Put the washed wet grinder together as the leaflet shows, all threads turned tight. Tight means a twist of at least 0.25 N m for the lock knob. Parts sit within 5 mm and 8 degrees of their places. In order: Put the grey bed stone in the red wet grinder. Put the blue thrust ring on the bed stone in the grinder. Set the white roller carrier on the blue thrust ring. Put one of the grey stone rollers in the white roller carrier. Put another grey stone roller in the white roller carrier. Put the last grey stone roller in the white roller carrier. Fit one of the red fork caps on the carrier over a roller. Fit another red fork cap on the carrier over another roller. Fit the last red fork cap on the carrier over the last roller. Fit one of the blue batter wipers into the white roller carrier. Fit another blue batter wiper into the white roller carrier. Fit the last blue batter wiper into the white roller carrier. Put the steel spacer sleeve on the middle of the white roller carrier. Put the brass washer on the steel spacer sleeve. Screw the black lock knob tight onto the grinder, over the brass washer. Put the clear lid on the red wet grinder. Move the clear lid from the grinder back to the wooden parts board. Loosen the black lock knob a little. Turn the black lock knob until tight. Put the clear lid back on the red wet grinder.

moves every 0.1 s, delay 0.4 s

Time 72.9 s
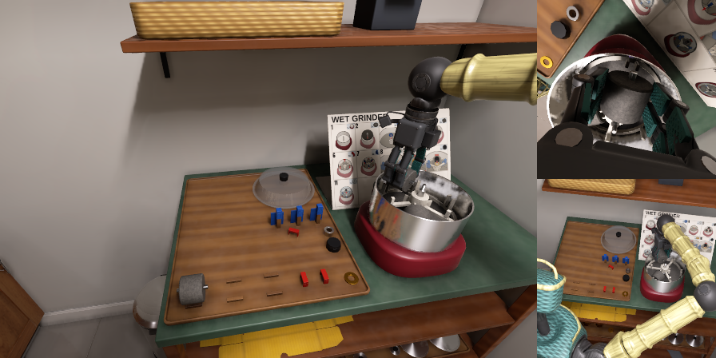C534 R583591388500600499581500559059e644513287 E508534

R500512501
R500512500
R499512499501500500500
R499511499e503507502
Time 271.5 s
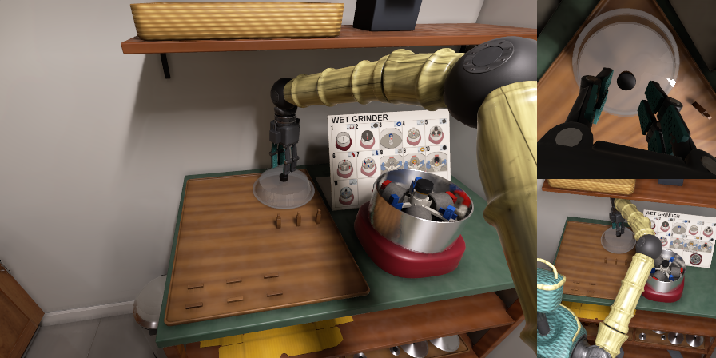C534 R511612434500600499563500422048e574523337 E508534

hold
hold
R500500500
hold
hold
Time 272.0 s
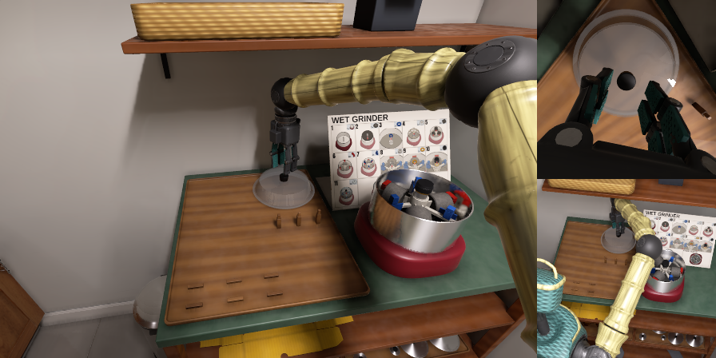C534 R511612434500600500563500422048e574523337 E508534

R500508501
R501516502
R501520502
R500519500e504510503
R500514499501500501500
R500509500
hold
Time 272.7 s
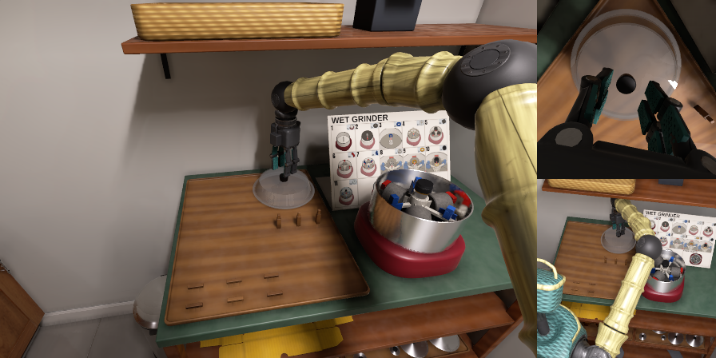C534 R511615435500600500563500422047e574524338 E508534

R499501500
hold
hold
R500500500500500500460
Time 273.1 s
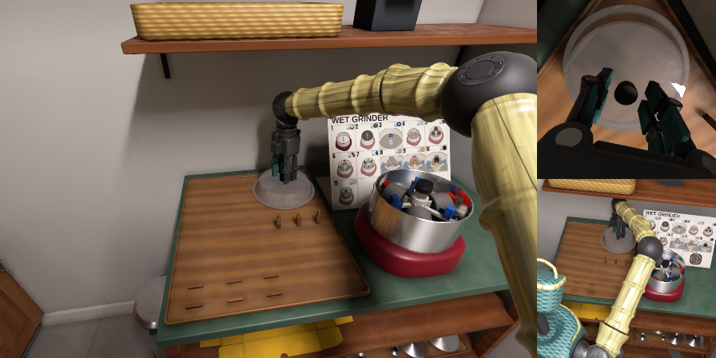C534 R511622435499600500563501422048e575528339 E508534

R500500500500500500460
R500500499500500500460
R500499499500500500471
hold
hold
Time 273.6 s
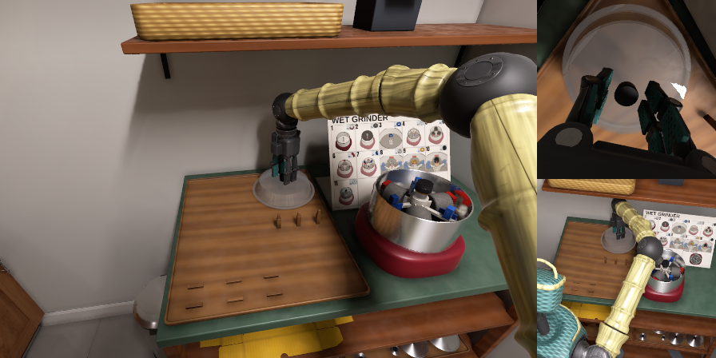C534 R511622435499600500563501422044e575528339 E508534

R499499500
hold
hold
hold
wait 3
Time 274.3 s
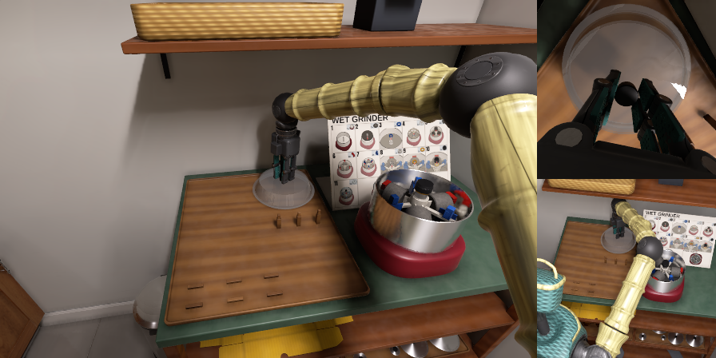C534 R511622435499600500563501422028e575528339 E508534

hold
R499487500
R499474499
R500465499e501486493
R500465497e502487493
R502474489
R503482477
R506483462e524472479
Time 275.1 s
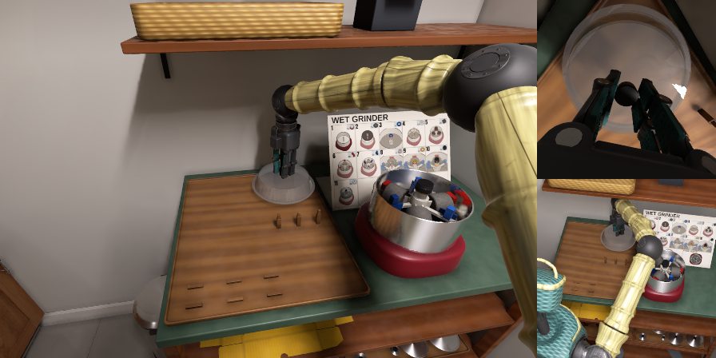C534 R511615435499600501563501422028e575525338 E508534

R509482450e531468473
R512482443e533466468
R513482440e532468465
R513482439e532470463
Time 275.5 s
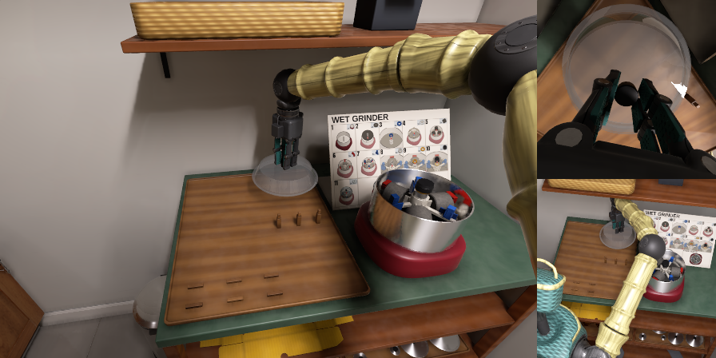C534 R512604428499600501563501422028e578517333 E508534

R515482439e531473462
R517481440e532475461
R518481440e532478460
R521481441e532481457
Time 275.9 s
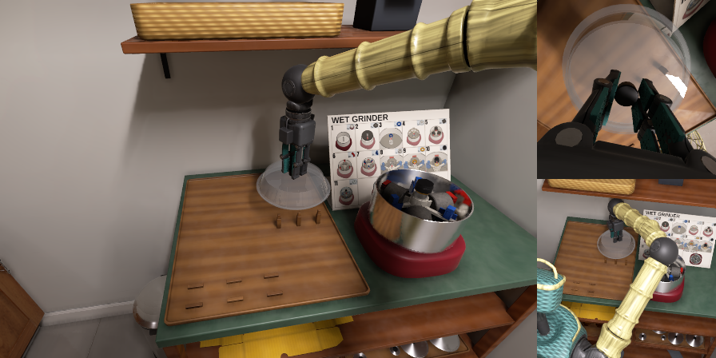C534 R517597403499600502563502422028e592502319 E508534

R523481443e533485455
R527480445e535489454
R530479447e538492452
R536477451e540498450
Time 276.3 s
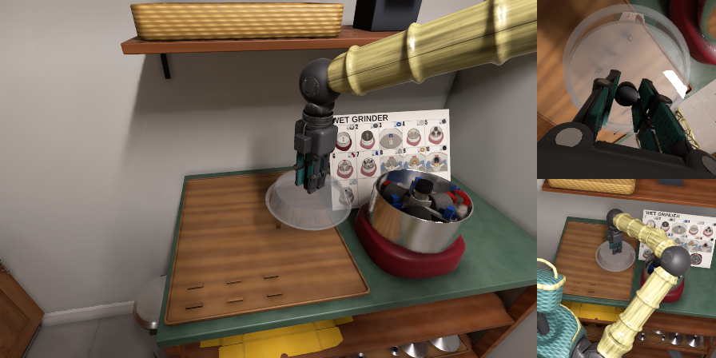C534 R524589376499600502563502422028e606491301 E508534

R542477458e541504449
R549477471e541511453
R555478486e539517460
R556481506e531519473
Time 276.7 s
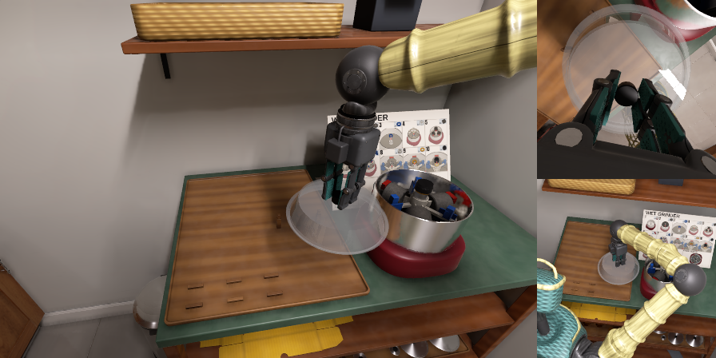C534 R537580353499600502563502422028e622485280 E508534

R555485522499501499500e522518487
R551489536e513515501
R546493544e506511511
R540497548e500508519
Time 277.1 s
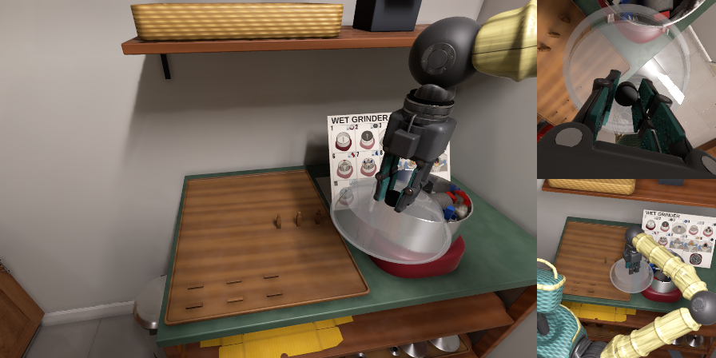C534 R556572342499600501563502422028e640490259 E508534

R535500548e496507522
R528502542e495506522
R520505534e495505519
R511510522e497504514
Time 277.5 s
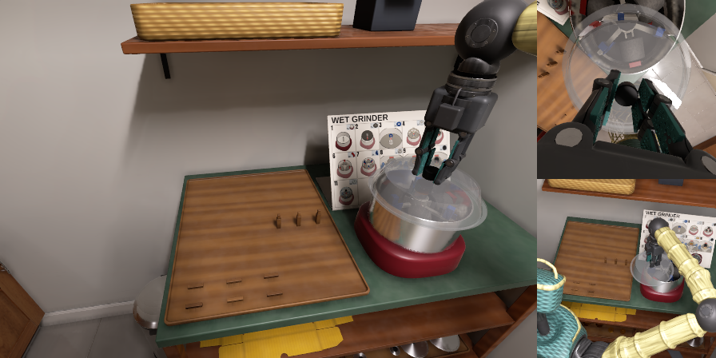C534 R580566358499600500562501422028e647497257 E508534

R505515511e500505509
R502517504e502505505
R501516501e503505503
R500510500e502503502
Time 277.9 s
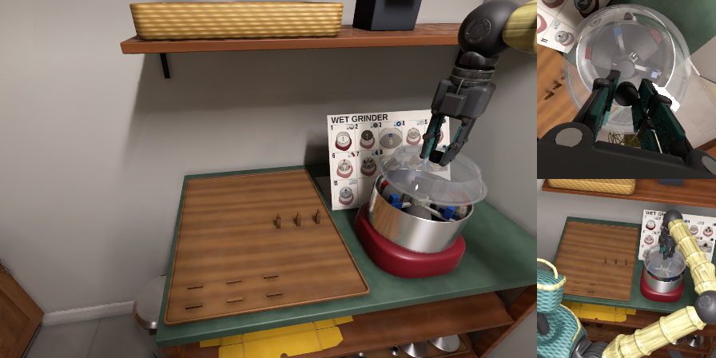C534 R591568374499600500562500422028e646499266 E508534

Re500501501
hold
hold
R499504500
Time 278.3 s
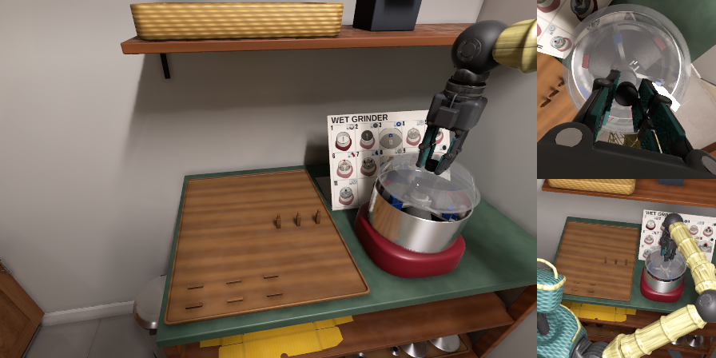C534 R592575376500600500562501422028e646502269 E508534

R499509500
R499511500
R499510500
R500507500
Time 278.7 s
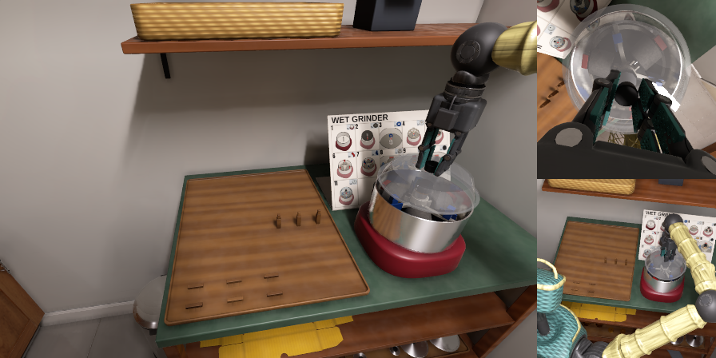C534 R592576376500600500562501422028e646502269 E508534

R500505500
hold
hold
hold
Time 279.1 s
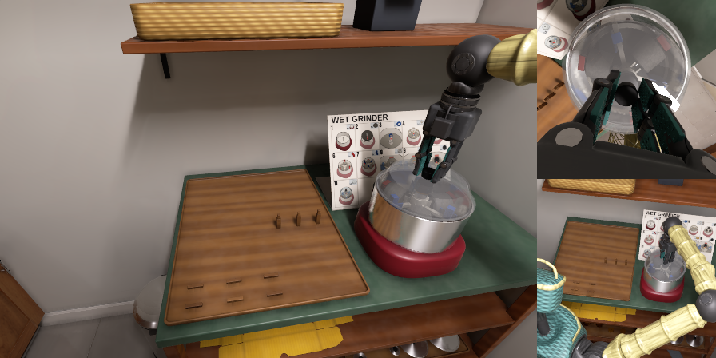C534 R592580376500600500562500422028e646503270 E508534

hold
R499500500500500500519
hold
hold
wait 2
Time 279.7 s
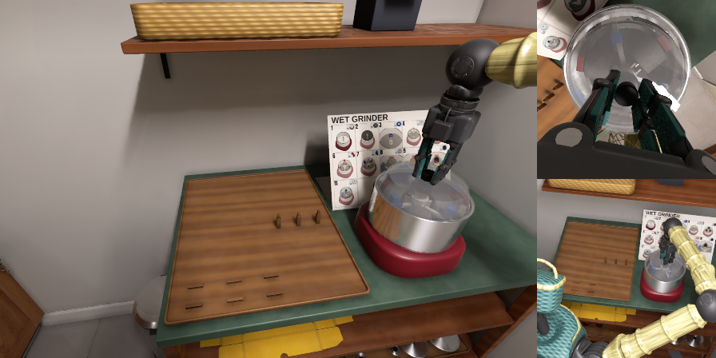C534 R592582376500600500562501422028e647503270 E508534

hold
R501489499500500500532e502500497
R504479495e503498492
R513474485e509499480
R523474474e516502468
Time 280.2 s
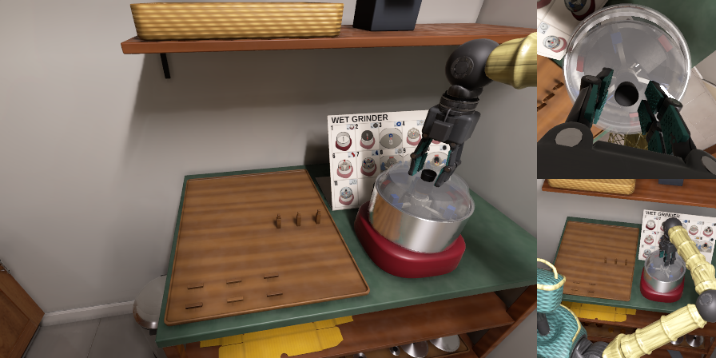C534 R592582376500600500562501422047e647503271 E508534

R533474464e522507458
R539475458e526513452
R541478455e527519450
R540482455499500499500e527525454
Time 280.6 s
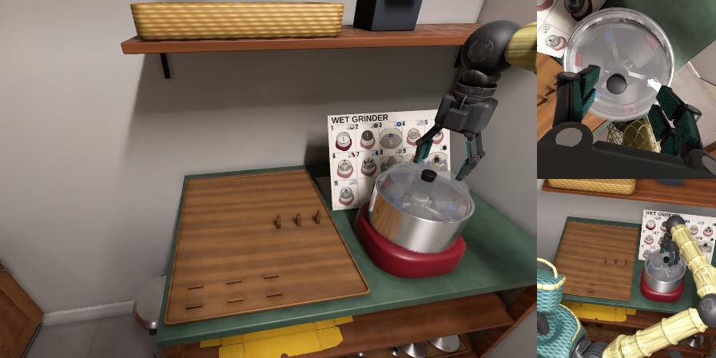C534 R595574373499600501562501422078e649503266 E508534

R535487460e528537464
R530493467e524537473
R522501477e516527482
R512505486e511521491
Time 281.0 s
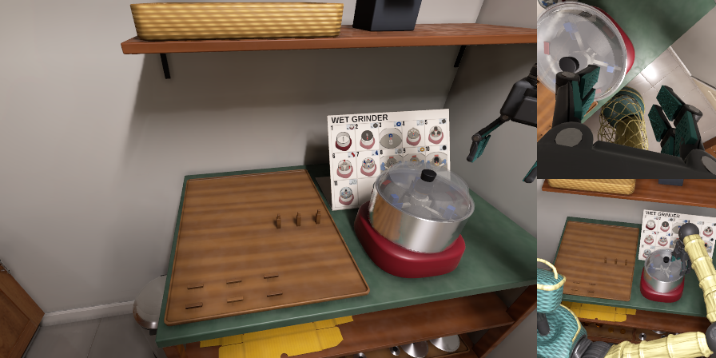C534 R611564356499600501562502422079e660509245 E508534

R504504494e506513498
R500502499
R499500500
hold
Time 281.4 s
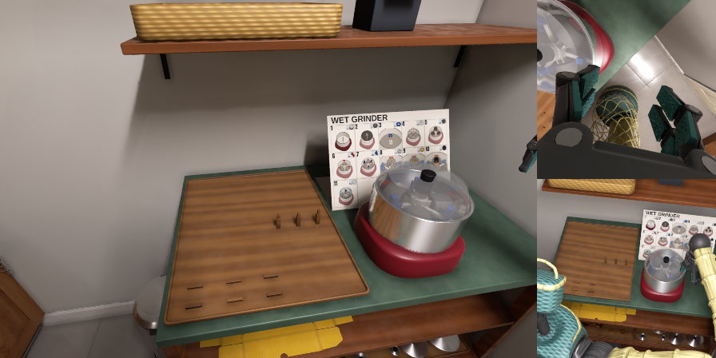C534 R625561341499600501562501422079e670524231 E508534

hold
hold
hold
hold
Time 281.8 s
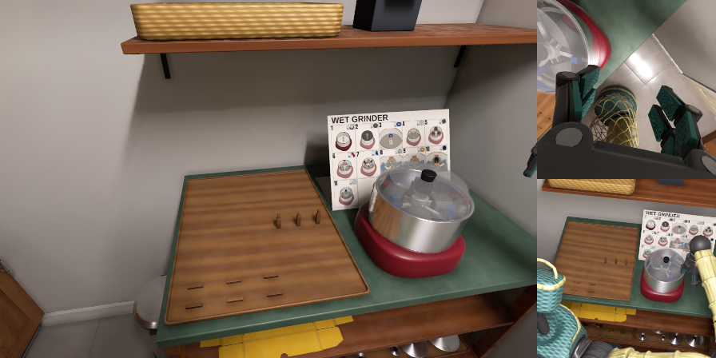C534 R626562340500600500562500422079e672527231 E508534

hold
hold
hold
hold
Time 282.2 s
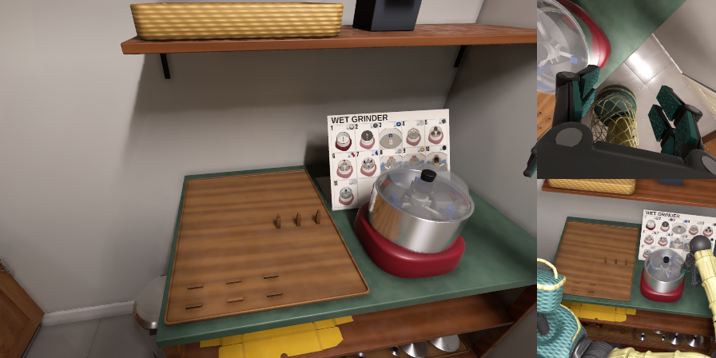C534 R626562340500600500562500422079e672527231 E508534

hold
hold
hold
hold
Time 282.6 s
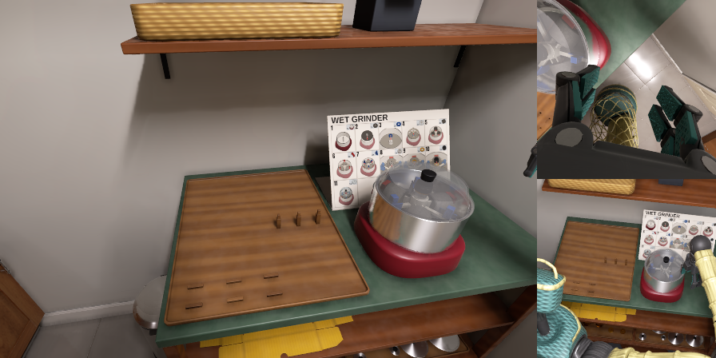C534 R626562340500600500562500422079e672527231 E508534

done
